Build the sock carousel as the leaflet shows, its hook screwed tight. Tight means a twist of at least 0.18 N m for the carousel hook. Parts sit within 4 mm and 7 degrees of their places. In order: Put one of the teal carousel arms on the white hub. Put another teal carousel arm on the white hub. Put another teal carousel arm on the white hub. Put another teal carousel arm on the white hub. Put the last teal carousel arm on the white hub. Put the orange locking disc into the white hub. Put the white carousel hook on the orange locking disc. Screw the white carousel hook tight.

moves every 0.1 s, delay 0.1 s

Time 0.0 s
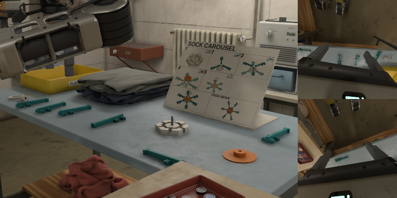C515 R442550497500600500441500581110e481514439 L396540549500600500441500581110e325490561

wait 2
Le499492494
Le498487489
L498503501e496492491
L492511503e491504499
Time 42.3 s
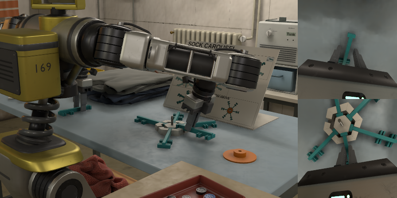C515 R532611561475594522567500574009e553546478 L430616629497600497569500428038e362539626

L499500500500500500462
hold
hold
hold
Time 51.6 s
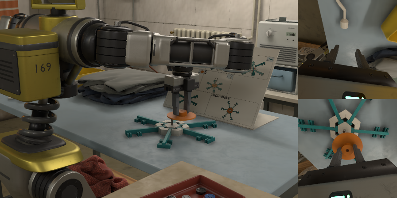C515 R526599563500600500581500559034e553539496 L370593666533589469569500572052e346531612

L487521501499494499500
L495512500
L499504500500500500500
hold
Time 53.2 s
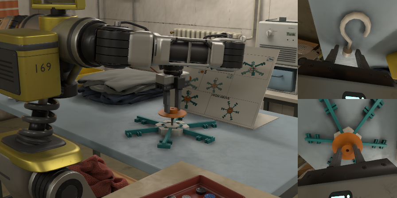C515 R519599573500600501581500559034e550540507 L362615667539587470561500579052e352537618

L500500500500500501460
L500499500500500500463
hold
hold
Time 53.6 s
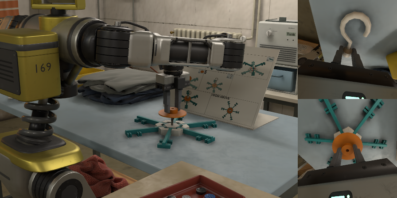C515 R519599573500600501581500559034e550540507 L362615667538588470561500579027e352537618

R500503500
R500507500
R500509500
R500508500
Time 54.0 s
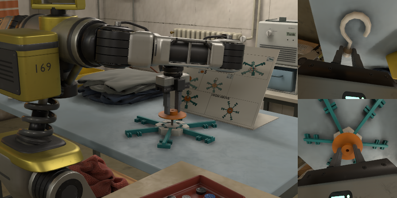C515 R519601573500600501581500559034e550541507 L362615667538588470561500579027e352537618

hold
R500502500
hold
R500500500
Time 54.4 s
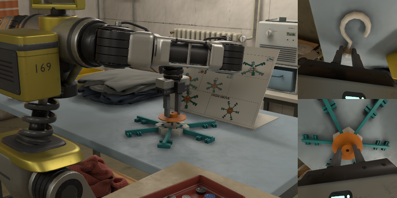C515 R519603573500600501581500559034e550542507 L362615667538588470561500579027e352537618

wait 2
R500507500 L500488501
R500514500 L501475502501503501500
R500516499 L505467506507513506500
R500514500 L509465512513525512500
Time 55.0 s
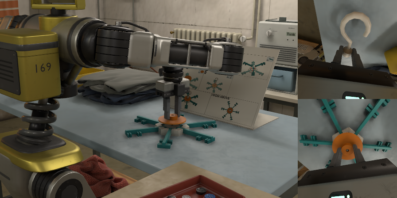C515 R519606573500600501581500559034e550544508 L362610667537588470563500578027e350535617

R500509500 L515462518517532514500
R500503500500500500523 L522461521518535512500
L532463522517535508500
R500499500 L541467521514534505500
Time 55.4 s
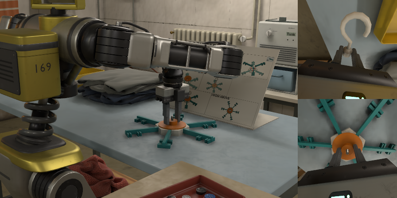C515 R519610573500600501581500559052e549545508 L369593674509598482590500544027e347531614

R500488500 L548476518511533502500
R503476500 L554485513508533500500
R514468497 L558493508505531500500
R529467494 L560498505503530499500
